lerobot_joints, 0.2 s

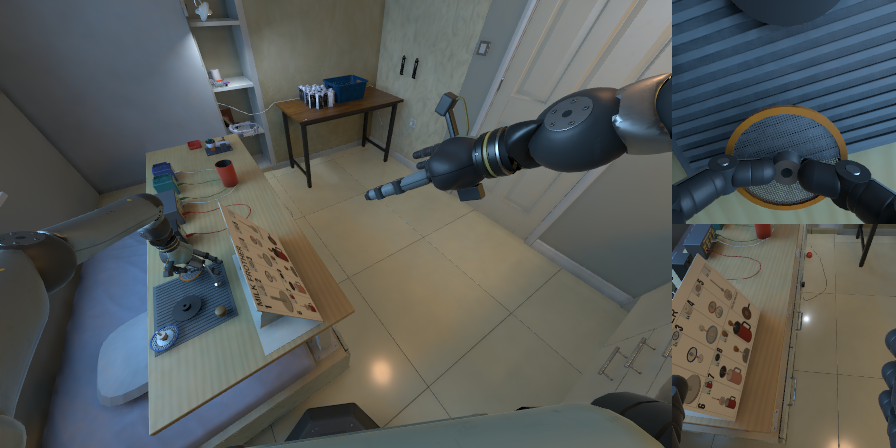R joints 116 72 -75 142 -68 3 -134, 480 -169 498, 64 44 -63, 57 -82 0, 126, tips 0 -75 145, 23 74 147, 0 74 147, -23 74 147. L joints 81 36 -116 42 -62 17 14, 632 461 47, 1 1 -100, -5 100 1, 12, tips 0 17 128, 23 -96 135, 0 -13 130, -23 -94 136. Torso joints 790. Base. Camera 136 -9 739, 70 -7 -71, -10 -99 0
{"right_j1.pos": 116.3, "right_j2.pos": 71.8, "right_j3.pos": -74.8, "right_j4.pos": 142.2, "right_j5.pos": -68.2, "right_j6.pos": 3.0, "right_j7.pos": -134.4, "right_grip.pos": 100, "right_thumb_x.pos": 0.0, "right_thumb_y.pos": -75.3, "right_thumb_z.pos": 145.1, "right_index_x.pos": 23.0, "right_index_y.pos": 73.6, "right_index_z.pos": 146.7, "right_middle_x.pos": 0.0, "right_middle_y.pos": 73.6, "right_middle_z.pos": 146.7, "right_ring_x.pos": -23.0, "right_ring_y.pos": 73.6, "right_ring_z.pos": 146.7, "left_j1.pos": 81.3, "left_j2.pos": 36.3, "left_j3.pos": -115.6, "left_j4.pos": 41.7, "left_j5.pos": -62.4, "left_j6.pos": 16.6, "left_j7.pos": 14.5, "left_grip.pos": 10, "left_thumb_x.pos": 0.0, "left_thumb_y.pos": 17.3, "left_thumb_z.pos": 128.3, "left_index_x.pos": 23.0, "left_index_y.pos": -95.9, "left_index_z.pos": 135.0, "left_middle_x.pos": 0.0, "left_middle_y.pos": -12.5, "left_middle_z.pos": 129.5, "left_ring_x.pos": -23.0, "left_ring_y.pos": -94.2, "left_ring_z.pos": 135.7, "t1.pos": 790.4, "forward.pos": 0.0, "left.pos": 0.0, "turn_left.pos": 0.0}

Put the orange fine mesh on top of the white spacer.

{"right_j1.pos": 116.3, "right_j2.pos": 71.8, "right_j3.pos": -74.8, "right_j4.pos": 142.1, "right_j5.pos": -68.2, "right_j6.pos": 2.9, "right_j7.pos": -134.5, "right_grip.pos": 100, "right_thumb_x.pos": 0.0, "right_thumb_y.pos": -75.3, "right_thumb_z.pos": 145.1, "right_index_x.pos": 23.0, "right_index_y.pos": 73.6, "right_index_z.pos": 146.8, "right_middle_x.pos": 0.0, "right_middle_y.pos": 73.6, "right_middle_z.pos": 146.8, "right_ring_x.pos": -23.0, "right_ring_y.pos": 73.6, "right_ring_z.pos": 146.8, "left_j1.pos": 83.6, "left_j2.pos": 40.4, "left_j3.pos": -117.3, "left_j4.pos": 40.8, "left_j5.pos": -63.6, "left_j6.pos": 19.4, "left_j7.pos": 7.8, "left_grip.pos": 0, "left_thumb_x.pos": 0.0, "left_thumb_y.pos": 12.6, "left_thumb_z.pos": 126.3, "left_index_x.pos": 23.0, "left_index_y.pos": -89.7, "left_index_z.pos": 139.6, "left_middle_x.pos": 0.0, "left_middle_y.pos": -5.4, "left_middle_z.pos": 126.4, "left_ring_x.pos": -23.0, "left_ring_y.pos": -87.4, "left_ring_z.pos": 139.8, "t1.pos": 790.5, "forward.pos": 0.0, "left.pos": -0.2, "turn_left.pos": 0.0}
